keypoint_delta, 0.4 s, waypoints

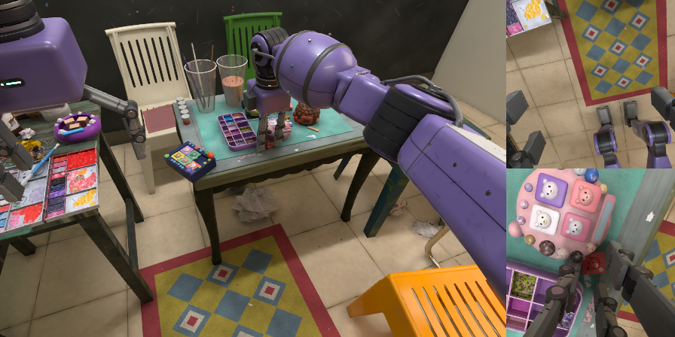R 37 465 594, 0 100 0, 43 0 -90, 23. L -218 243 250, 0 100 0, 94 0 33, 128. Camera 494, 0 70 71, 100 0 0

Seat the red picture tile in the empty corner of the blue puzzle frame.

R500473500498501504502501496 L500500500
